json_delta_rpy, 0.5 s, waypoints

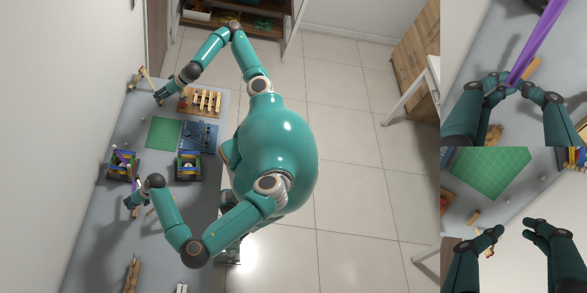R 454 -306 210, 54 -8 -84, 64 69 34, 30, tips 0 -24 145, 12 23 146, -12 22 146. L 524 175 87, 39 -5 -92, -82 -47 -33, 0, tips 0 9 143, 12 -12 146, -12 -1 143. Base. Camera 362 792 1421, -12 -57 -81, -99 1 14

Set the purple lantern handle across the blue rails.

{"right": {"position": {"x": -0.2, "y": 0.1, "z": 0.1}, "rotation": {"roll": -0.1, "pitch": 0.0, "yaw": 0.0}, "thumb": {"thumb_x": 0.0, "thumb_y": -0.1, "thumb_z": 0.0}, "index": {"index_x": 0.0, "index_y": 0.7, "index_z": 0.1}, "middle": {"middle_x": 0.0, "middle_y": 0.5, "middle_z": -0.2}}, "left": {"position": {"x": -148.9, "y": -102.0, "z": 62.3}, "rotation": {"roll": -16.6, "pitch": 5.3, "yaw": 21.8}, "thumb": {"thumb_x": 0.0, "thumb_y": -20.1, "thumb_z": -11.1}, "index": {"index_x": 0.0, "index_y": 26.0, "index_z": -14.0}, "middle": {"middle_x": 0.0, "middle_y": 3.0, "middle_z": -1.0}}, "base": {"forward": -0.1, "left": -0.1, "turn_left": 0.0}}
